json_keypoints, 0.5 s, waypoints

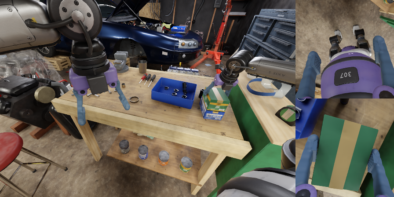R 407 -605 125, 28 -20 -94, -60 -80 0, 93. L 373 -50 270, 0 0 -100, 0 -100 0, 100. Camera 116 -40 491, 70 -37 -61, -47 -88 0
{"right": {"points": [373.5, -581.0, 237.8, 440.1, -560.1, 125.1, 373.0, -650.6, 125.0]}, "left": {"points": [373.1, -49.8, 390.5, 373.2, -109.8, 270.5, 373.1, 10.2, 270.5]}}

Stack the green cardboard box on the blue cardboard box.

{"right": {"points": [373.8, -581.0, 235.7, 442.5, -556.8, 123.1, 371.0, -653.2, 122.7]}, "left": {"points": [373.3, -50.0, 390.3, 373.3, -110.0, 270.3, 373.3, 10.0, 270.3]}}
